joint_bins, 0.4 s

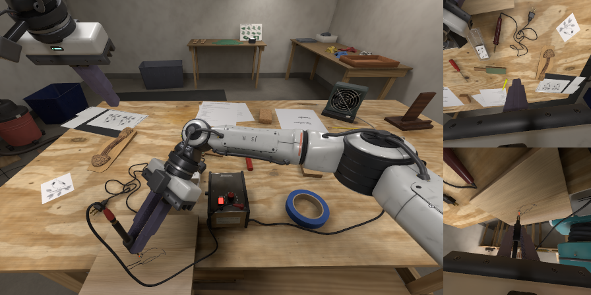R joints 83 2 -93 74 -46 68 102, 321 180 85, -57 52 -64, -67 -74 -1, 18. L joints 114 48 -85 92 -91 94 -135, 564 264 289, 43 1 -90, -2 100 0, 0. Torso joints 391. Base. Head 0 39. Camera 156 0 471, 78 0 -63, 0 -100 0

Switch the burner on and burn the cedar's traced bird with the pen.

128 130 128 130 128 128 128 0 128 128 128 128 128 128 128 0 128 128 128 128 128 128
